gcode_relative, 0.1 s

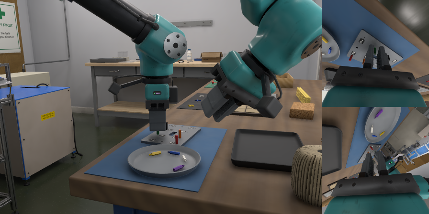R 704 -113 104, -12 67 -73, -79 38 48, 14. L 756 63 33, 0 0 -100, 78 63 0, 12. Camera 249 -349 224, 77 60 -22, 62 -79 -2

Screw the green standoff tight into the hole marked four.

T2 G91 G1 X0.0 Y0.0 Z0.0 A0.0 B0.0 C-3.2 S9.0
